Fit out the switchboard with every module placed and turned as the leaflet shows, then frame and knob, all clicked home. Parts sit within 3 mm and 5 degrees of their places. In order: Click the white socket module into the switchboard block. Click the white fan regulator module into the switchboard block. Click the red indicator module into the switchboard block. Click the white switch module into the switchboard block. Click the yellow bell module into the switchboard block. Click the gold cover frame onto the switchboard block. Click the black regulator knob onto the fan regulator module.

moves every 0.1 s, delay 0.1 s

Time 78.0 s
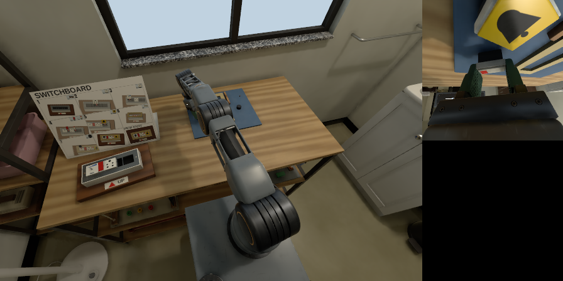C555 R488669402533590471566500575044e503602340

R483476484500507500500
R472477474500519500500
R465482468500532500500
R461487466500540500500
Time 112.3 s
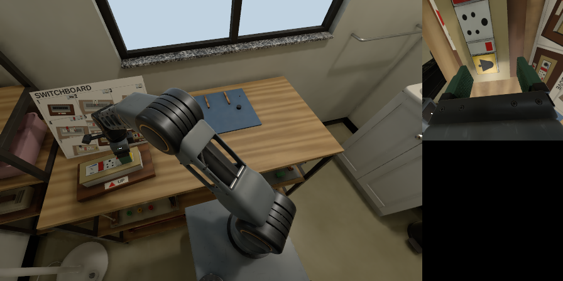C555 R416656340489599495461501592075e483563302

R558503540504491492500
R558504540505491492500
R559504540505491492500
R558503541505491492500
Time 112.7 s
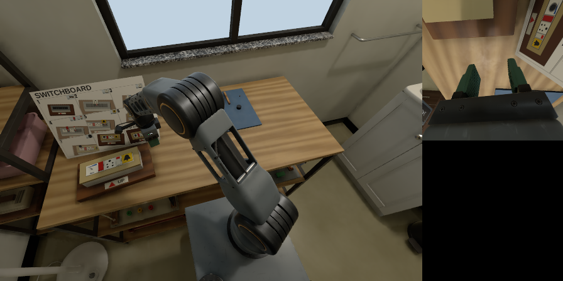C555 R444658359501600500449500586043e494559309

R559503542505491492500
R558504541505492492500
R558504541506492493500
R558503541506491493500
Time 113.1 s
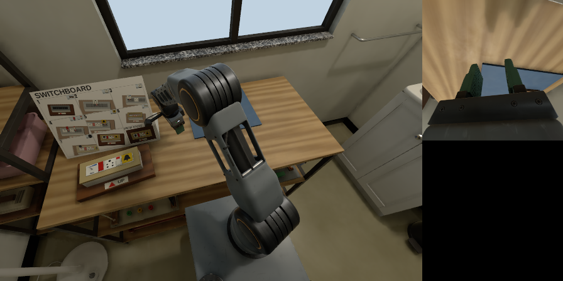C555 R468659376511599508438501579042e503559316

R558503542506491493500
R558503542506491493500
R558503542507491493500
R558503542507491494500
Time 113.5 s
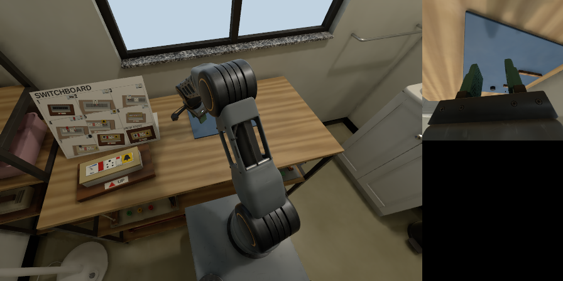C555 R490660391517597516430501571042e509560321

R557503542507491494500
R557502543507491494500
R557504542507492495500
R556505541507493496500
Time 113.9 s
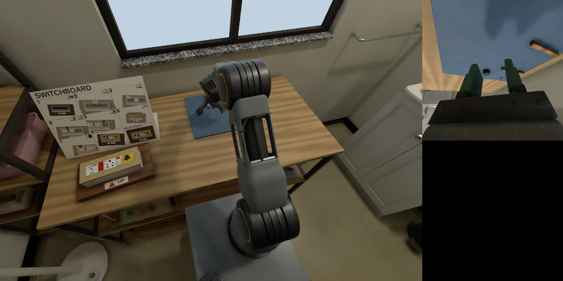C555 R517661410523593529420501560042e521565329

R551508537505495497500
R542509531503497498500
R528510522
R515510513
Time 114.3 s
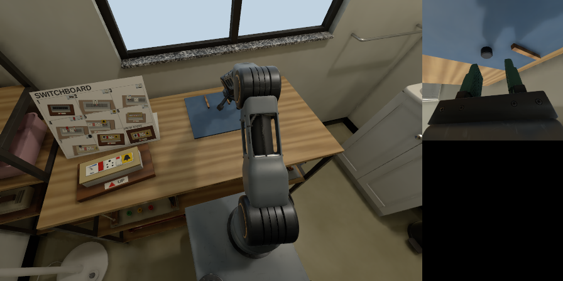C555 R537665425524590536417500555042e529574336

R506506505
R501502502
hold
hold
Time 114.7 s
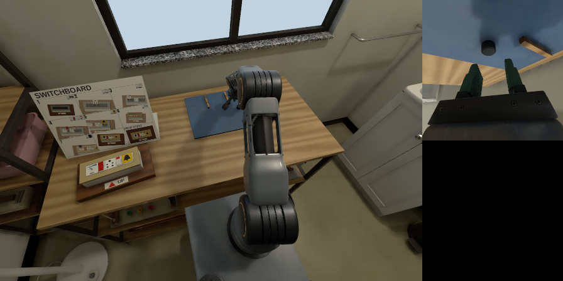C555 R539667427524590536417500555042e530575337

hold
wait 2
R499501499
hold
R500500500
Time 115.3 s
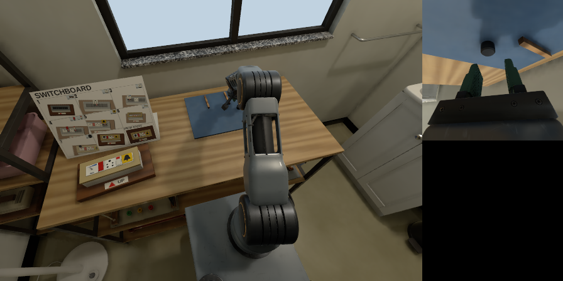C555 R539667427524590536416500555042e530575337

hold
hold
R501508499
R503515498
R503517498
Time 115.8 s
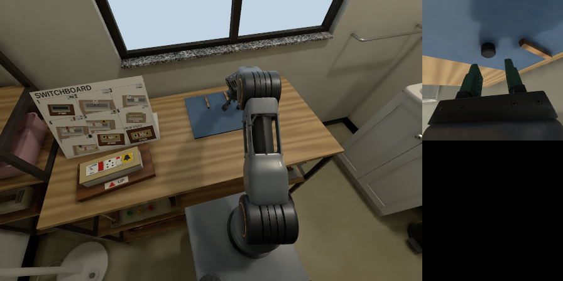C555 R539670426524590536417500555042e530577338

R501514499501500499500
R500510500
R499508500
hold
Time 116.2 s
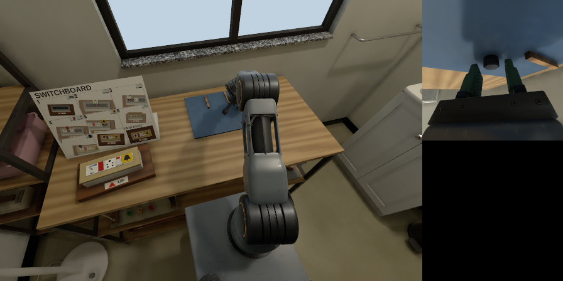C555 R540675426525590537417500555042e530579339

hold
R500500500
R500500500500500500474
hold
hold
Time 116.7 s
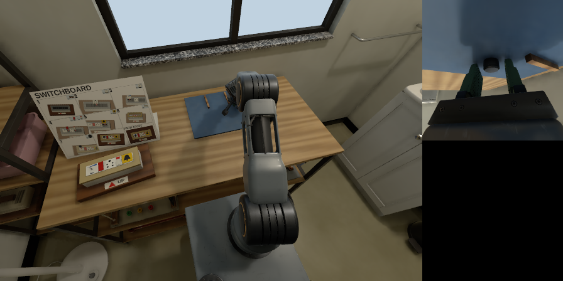C555 R539675426525590537417500555038e530579339

hold
hold
hold
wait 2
R500493498
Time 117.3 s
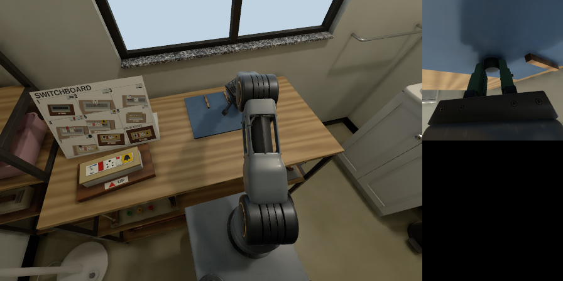C555 R539675426525590537417500555025e530579339

R498486495
R490479489
R480477481
R465478473499499500500
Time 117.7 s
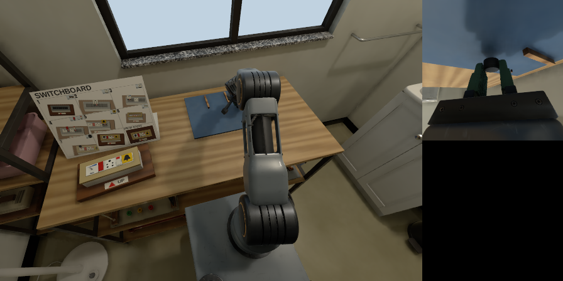C555 R537669423524590537416500555025e528572334

R454482467499497500500
R447488465500496500500
R445491464500496500500
R444494464500495500500
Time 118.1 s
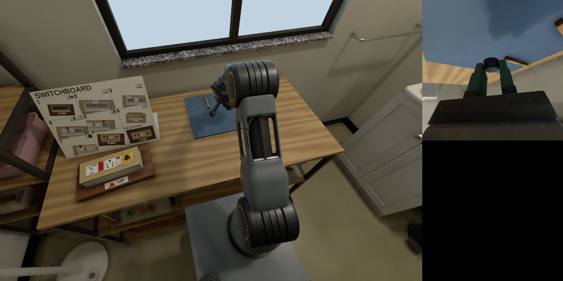C555 R517662409523590538414500551025e519561325

R443495464500495501500
R443495464499495501500
R444495464499495500500
R443495465500494500500
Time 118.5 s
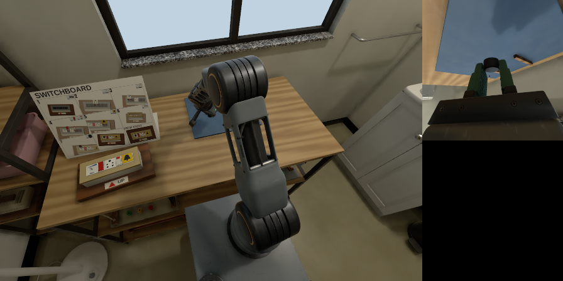C555 R494659394520590539411500545025e509556316

R443495465500494500500
R444495464500495501500
R444495464499495501500
R443495465499495500500
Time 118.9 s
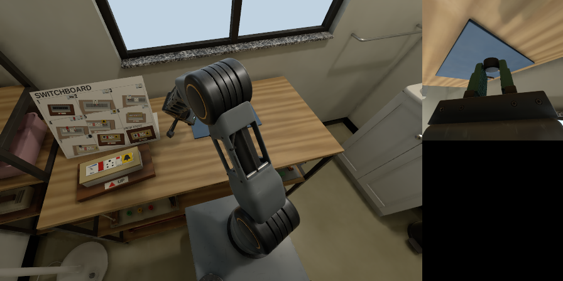C555 R470657378517590541408500538025e500554308

R443495465500495500500
R444495465500494500500
R444494465500494501500
R444494465499495501500
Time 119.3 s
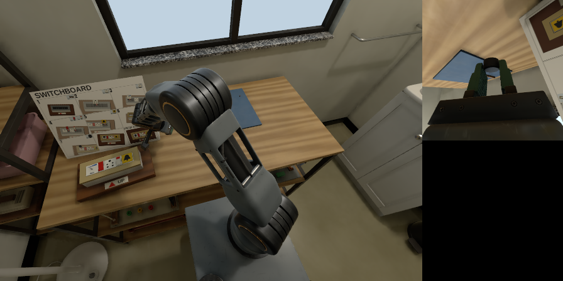C555 R447655363514590542405500531025e490556301

R444494464500495500500
R444495464500495500500
R443495464500495501500
R444494465500494501500
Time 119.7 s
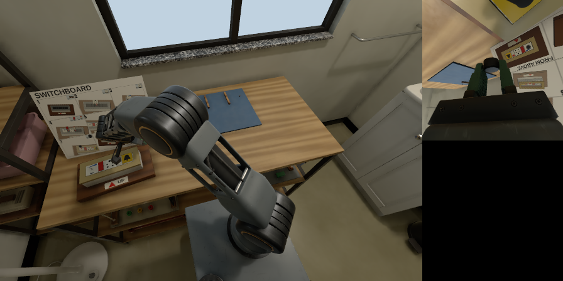C555 R423652348511590543403500524025e480562294

R444494465500494500500
R444495465500495500500
R445497466
R451499470499498501500
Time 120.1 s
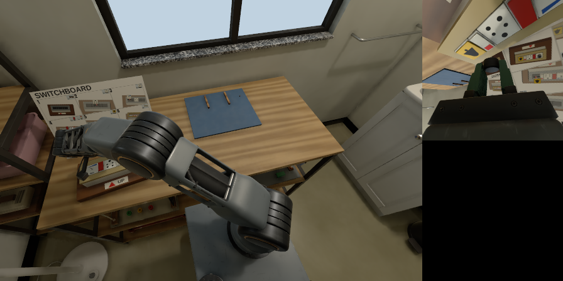C555 R402650335508590544401500517025e472569289

R459502475
R472504484500499501500
R484506492
R493503498
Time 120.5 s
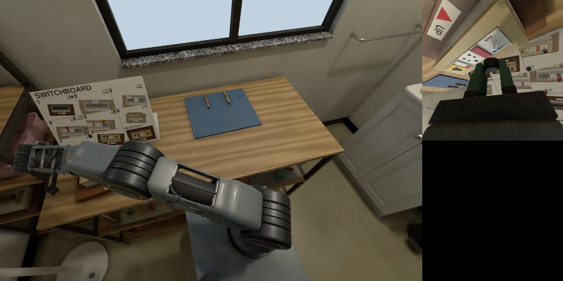C555 R384651324506590543401500515025e462586284

hold
hold
hold
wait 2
R500501500
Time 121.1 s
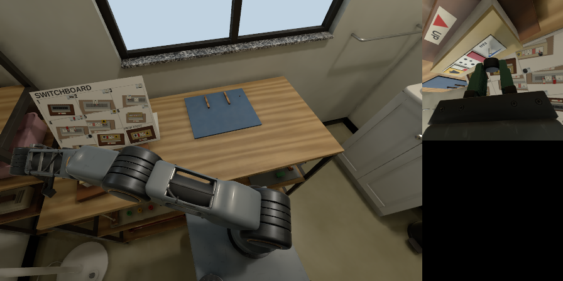C555 R383652323506590544401499515025e461587284

R500504501500499499500
R500506501
R500506501500499500500
R500505500
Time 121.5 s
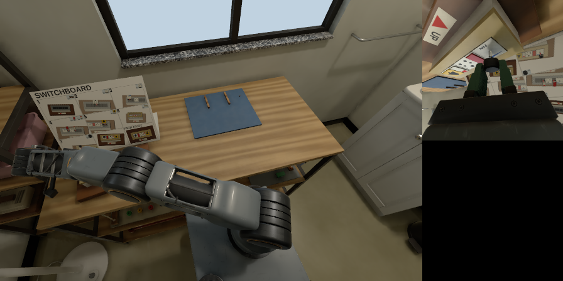C555 R383654324506590544401500514025e461588284

R501505500
R500506500
R500505500
R500505500
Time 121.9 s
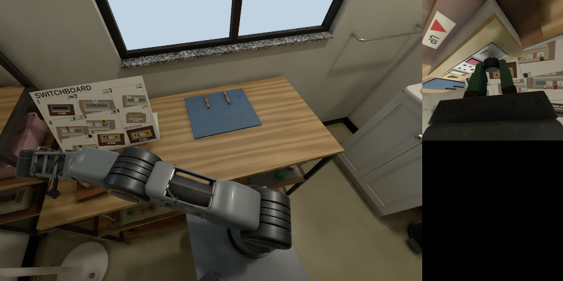C555 R383656324506590544401500513025e460589284

R500507500
R500506500
R500505500
R500506500
